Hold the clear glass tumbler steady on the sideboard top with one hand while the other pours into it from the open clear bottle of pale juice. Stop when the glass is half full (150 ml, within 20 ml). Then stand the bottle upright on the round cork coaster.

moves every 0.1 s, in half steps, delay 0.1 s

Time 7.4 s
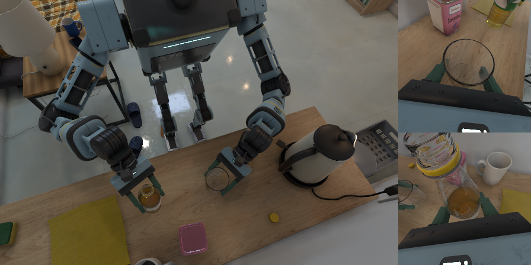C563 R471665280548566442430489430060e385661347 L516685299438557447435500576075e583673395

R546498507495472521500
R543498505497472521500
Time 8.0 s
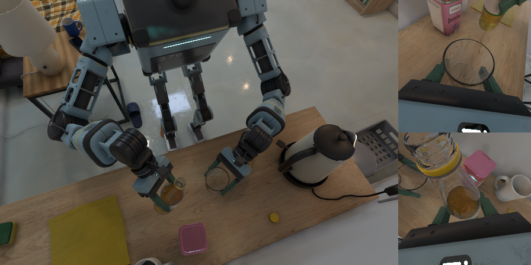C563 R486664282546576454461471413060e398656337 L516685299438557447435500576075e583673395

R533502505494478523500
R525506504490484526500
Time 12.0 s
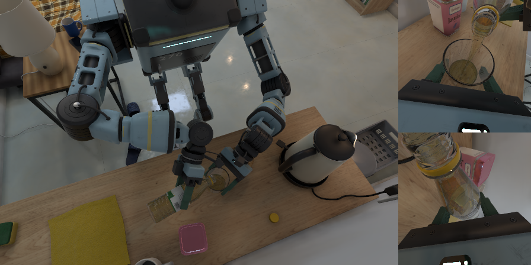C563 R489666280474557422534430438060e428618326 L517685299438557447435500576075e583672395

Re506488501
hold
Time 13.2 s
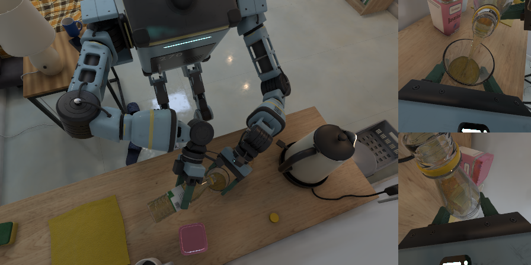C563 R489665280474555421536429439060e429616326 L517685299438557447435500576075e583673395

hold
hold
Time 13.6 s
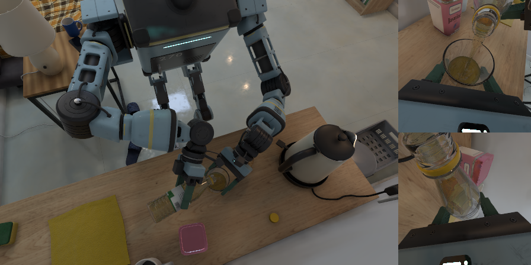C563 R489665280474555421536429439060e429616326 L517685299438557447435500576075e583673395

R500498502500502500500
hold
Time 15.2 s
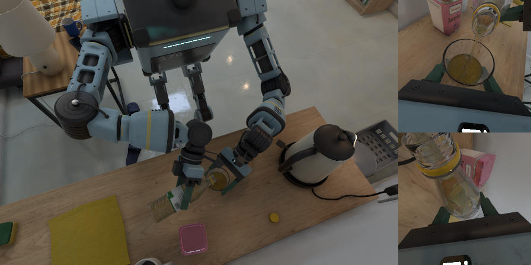C563 R489667280477560424530430436060e427617326 L517685299438557447435500576075e583673395

R505522503518500471500
R507516505517500469500
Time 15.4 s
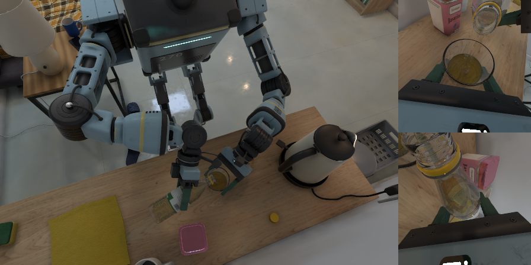C563 R490670281485567427523431432060e423619326 L517685299438557447435500576075e583673395

R509508505517500469500
R511502506517500469500e466506503
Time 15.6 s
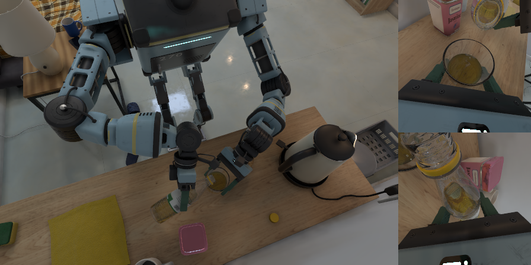C563 R490672281493573432514433427060e418621326 L517685299438557447435500576075e583673395

R511494508517498469500e466502505 L500500500500500500527
R511486508516498471500
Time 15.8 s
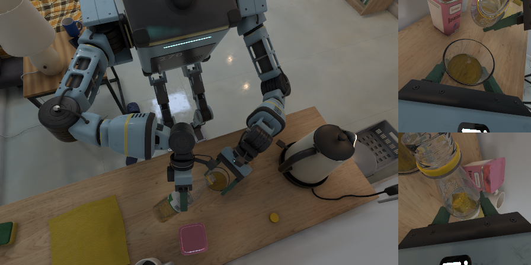C563 R492673282502578437506437422060e415622326 L517685299438557447435500576075e583673395

R513480508516500471500
R518472513516500471500
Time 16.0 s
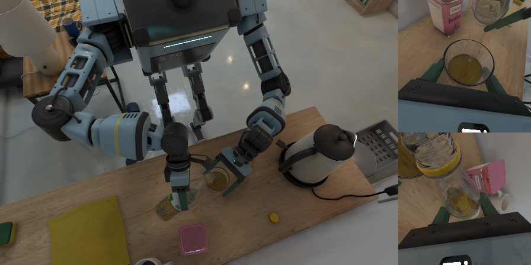C563 R493671283512581442500442419060e411623327 L517685299438557447435501576094e583672395

R527456520514502473500 L500498502
R537442531513502478500 L507492507
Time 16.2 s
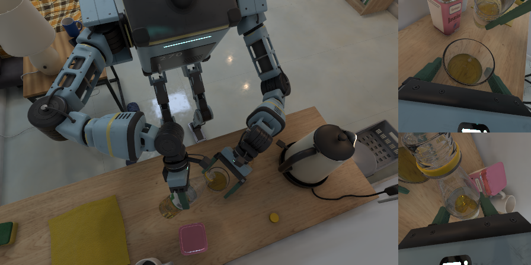C563 R495668284521582447493448415060e408623327 L517686299438557447435500576102e583672395

R548426537511502478500 L516486514
R553418540509504480500 L530476526
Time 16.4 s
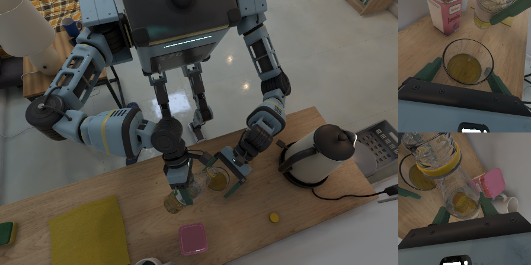C563 R499662287528583451488453413060e408622327 L517685299438557447435500576102e584672396

R553418542509504480500e530464497 L542466536
R556422544509504480500 L552454545e547494531
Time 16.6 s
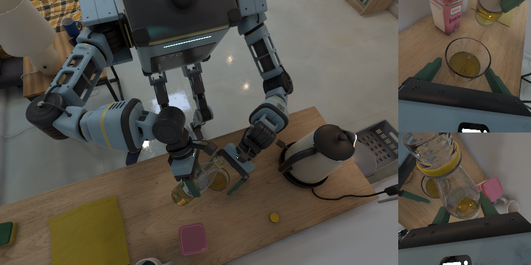C563 R505653291534582454483457411060e411619327 L520682302438557447435500576102e587672398

R560428545509504478500 L554448548
R565454553510506476500e536490496 L559450551500496500500
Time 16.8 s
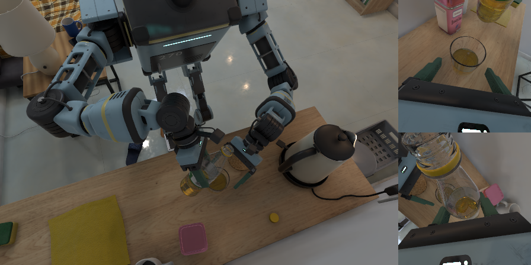C563 R511644296540581456478462410060e414616327 L526677306438557446435501576102e592671401

R572468556512506472500e538492498 L565440551498492500500
R579496563513506470500 L570450558500484502500
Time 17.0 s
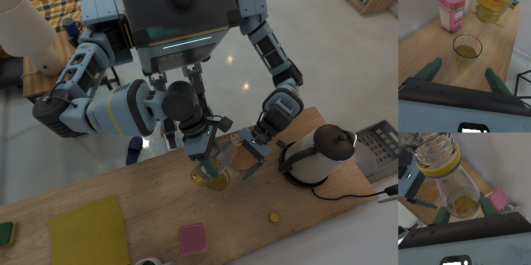C563 R518639302546579458473468409060e418614326 L532672312439557445434501575102e598670405

R585510564515506467500 L574456557498478502500
R585518566515506467500 L574462559498474502500
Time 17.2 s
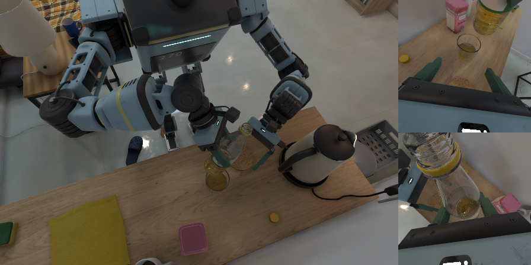C563 R527638308554575461467476409060e423616326 L540666318442557442430501571102e604667412

R583516564513506470500 L576458559498470502500
R570520556512504474500e545538501 L576458561498470502500
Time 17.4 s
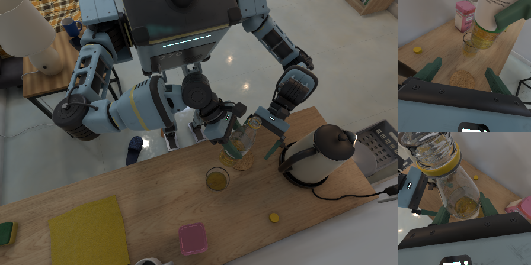C563 R536640315562570464462486408060e428620326 L548662325447556436423501564102e610666420

R554528544509502478500e535536503 L576460559496470503500
R532540525506502487500e519538503 L574462557498472502500
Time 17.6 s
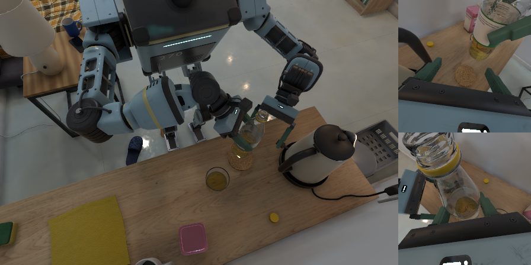C563 R544642322568565466460494409060e434625326 L557657332455555430416500554102e615663429

R514548512503502493500e505536503 L569462554498474500500
R505556503e496536503 L553472542498480500500
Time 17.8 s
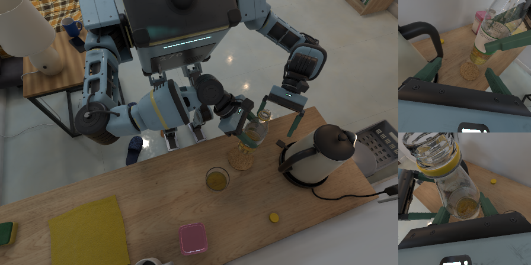C563 R548646325571562467459499409060e436629326 L565653338462554425411500545102e619660438

R500558500e494534503 L535484527498488500500
R500558498e492534503 L516492512500494500500
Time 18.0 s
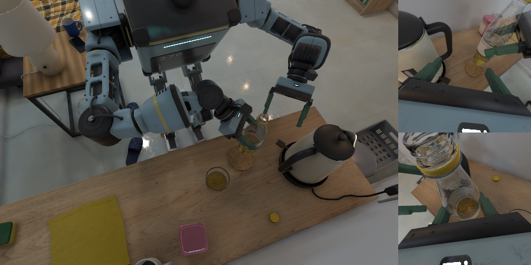C563 R549653325572561467458500409060e436633326 L571649343468553421407500537102e622656445

R498556500e495534505
R498552500e495532505
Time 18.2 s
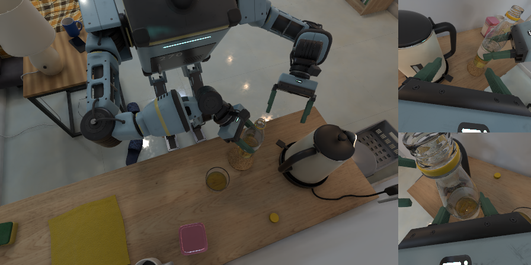C563 R549659325572561467458500409060e435636327 L573649345470553421406500535102e623654448

R500544500e495526505
R500536500e497520505
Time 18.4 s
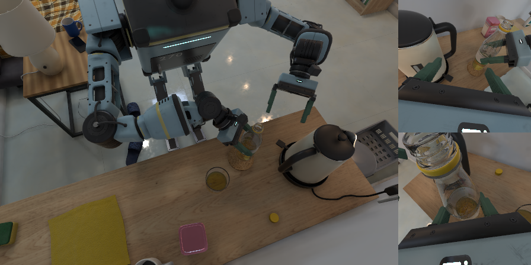C563 R549665325572561467458500409060e435640328 L573648344471553421406500535102e623654448

R500522500e496514503
R498510500e498506500
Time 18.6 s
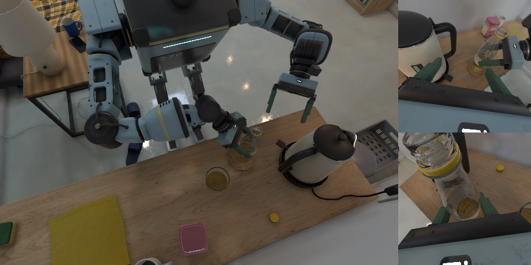C563 R549669325572561467458500409060e435643328 L573648344471553421406500535102e623654448

hold
R500498500
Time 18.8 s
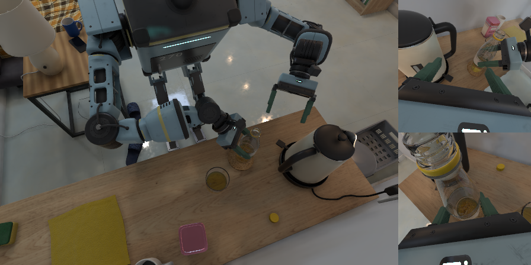C563 R549671325572561467458500409060e435643328 L573649344471553421406500535102e623654448

hold
hold
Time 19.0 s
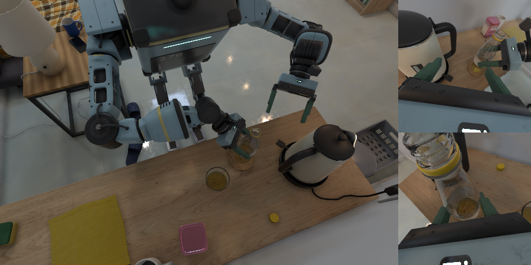C563 R549671325572561467458500409060e435643328 L573648344471553421406500535102e623654448

R500504500
R500508500
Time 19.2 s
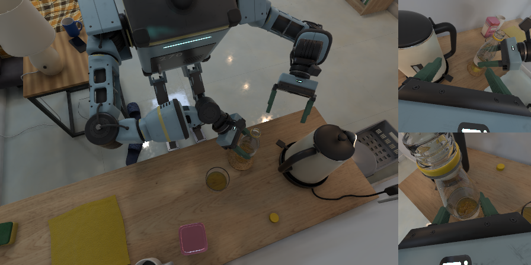C563 R549671325572561467458500409060e435643328 L573648344471553421406500535102e623654448

R500510500
R500510500
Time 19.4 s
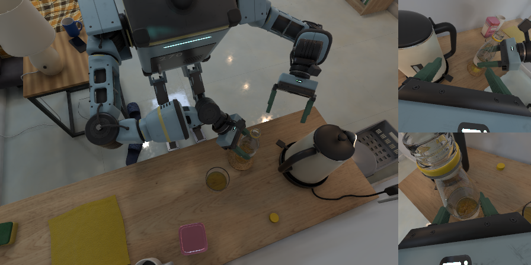C563 R549672325572562467458500409060e435644328 L573648344471553421406500535102e623654448

R500510500
R500498500
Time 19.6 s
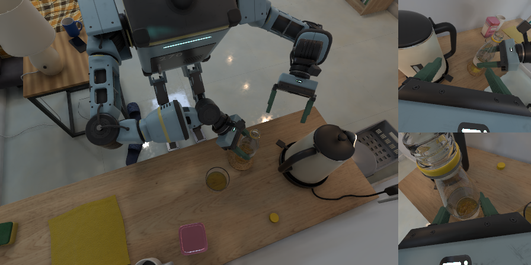C563 R549672325572561467458500409060e435645328 L573648344471553421406500535102e623654448

hold
hold
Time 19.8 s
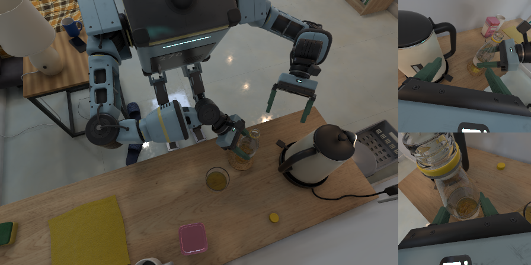C563 R549672325572561467458500409060e434645328 L573648344471553421406500535102e623654448

hold
hold
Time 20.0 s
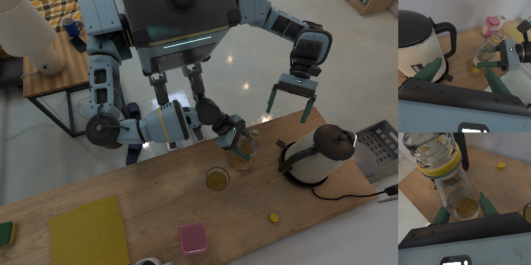C563 R549672325572562467458500409060e435644328 L573649344471553421406500535102e623654448

hold
R500500500500500500534
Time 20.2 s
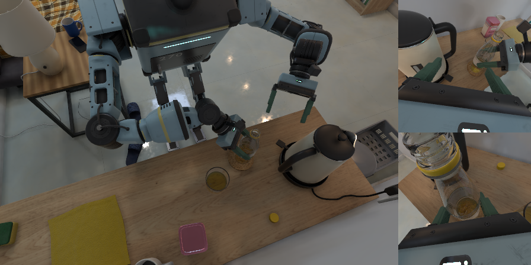C563 R549672325572562467458500409060e435645328 L573648344471553421406500535102e623654448

hold
hold
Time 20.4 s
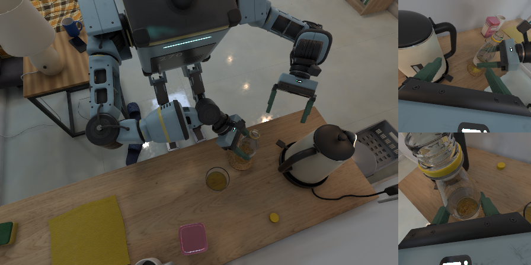C563 R549672325572561467458500409070e435644328 L573648344471553421406500535102e623654448

hold
hold
